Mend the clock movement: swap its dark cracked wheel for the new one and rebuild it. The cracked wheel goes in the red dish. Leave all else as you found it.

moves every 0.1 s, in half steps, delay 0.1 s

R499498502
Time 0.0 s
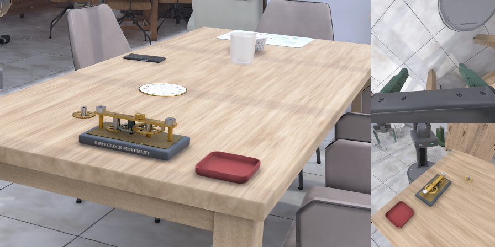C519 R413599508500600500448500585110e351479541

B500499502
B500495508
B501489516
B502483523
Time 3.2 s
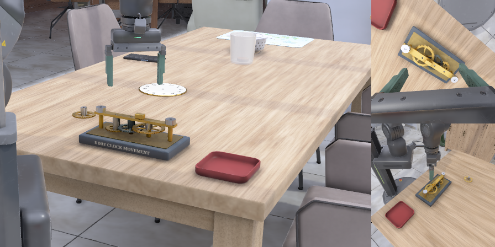C519 R473598612500600500404500472110e426479561

hold
hold
hold
hold
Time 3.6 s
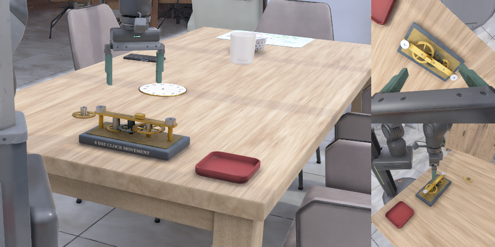C519 R472598613500600500405500470110e427479562

hold
R513508501500548500460
R524512497500596500460
R528514495500614500460
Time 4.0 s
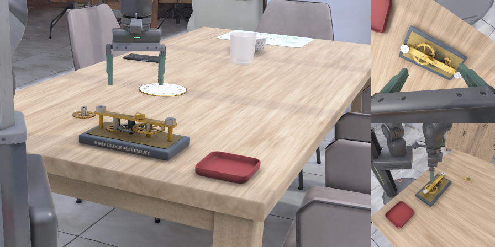C519 R474599613500600500400500494110e427479562

R528516495500616500460
R527516497500616500460
R527516497500614500465
R527516497500614500500
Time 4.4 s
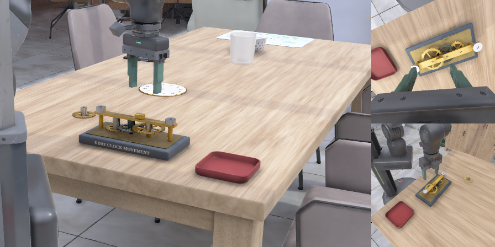C519 R480602612500600500430500572070e431481564

R527516497500616500500
R527516497500616500500
R527516497500616500500
R527518497500614500500
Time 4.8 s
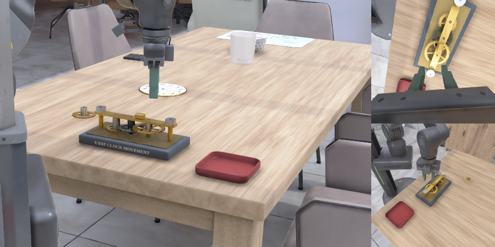C519 R485605610500600500509500600035e435483566

R525518496500614500500
R524518497500616500500
R524520497500616500500
R524522497500616500500
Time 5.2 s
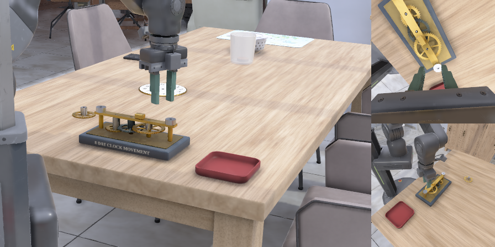C519 R491609609500600500582500557035e439485568

R521522497500616500500
R518524497500614500500
R514524499500606500500
R509518502500566500500
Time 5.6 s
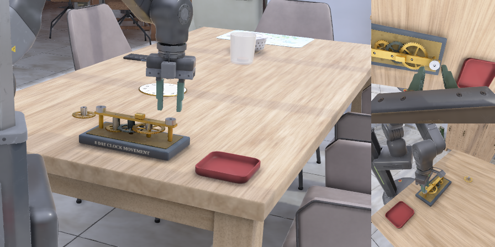C519 R495613608500600500597500476035e443488570

R503508503498524499500
hold
R502500501500500500500
R502502501
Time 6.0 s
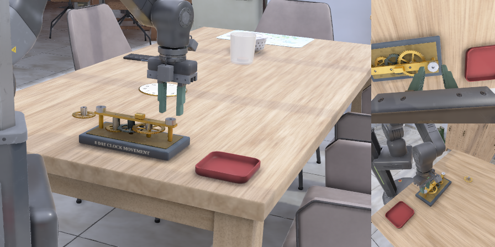C519 R495615608500600500590500457035e445489571

R502504501
R499518502
R499532502
R500532503
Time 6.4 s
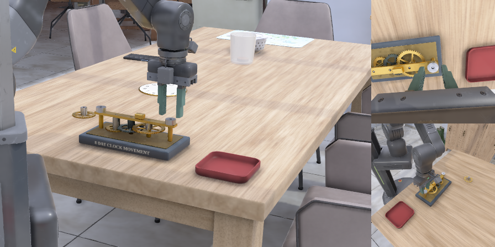C519 R495617608500600500590500457035e445489572

R502524501
R502514501
hold
hold
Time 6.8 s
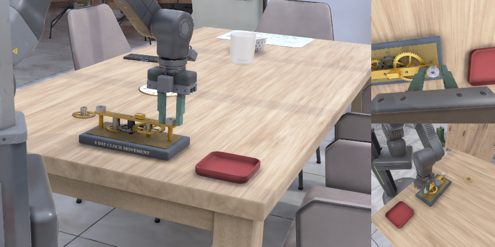C519 R495621608500600500590500457035e447492574

R500502503500500500477
hold
hold
hold
hold
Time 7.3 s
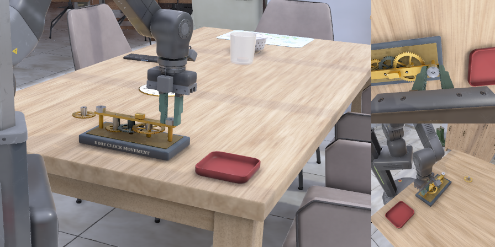C519 R495621608500600500590500457025e447492574

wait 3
R502502504
hold
hold
R502504504500454500500
R502502504500408500500
R502502504500390500500
R502502504500388500500
